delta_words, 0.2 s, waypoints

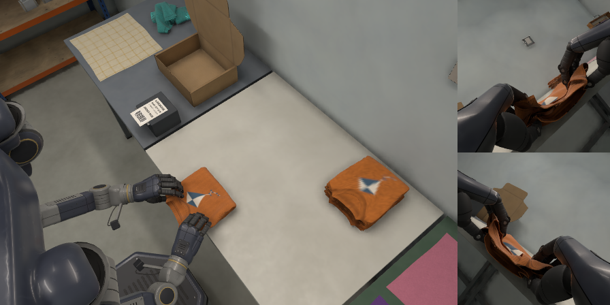R -185 1038 424, 30 65 70, 25 -76 59, 4, tips 17 46 119, 21 64 124, 4 65 123, -13 65 122, -28 66 109. L -254 1037 516, 76 64 9, -64 77 -8, 6, tips 17 -45 120, 20 -65 125, 4 -66 124, -13 -64 122, -28 -65 109. Base. Camera 1046, -7 83 55, 100 8 0

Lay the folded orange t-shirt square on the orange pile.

R up 2 near 2 tipaway 0 close 4t503523488i500480494m501489497r500495499l501495500 L left 2 up 2 tipaway 0 close 6t501482491i500519494m500508498r500504499l501502500 B500500500
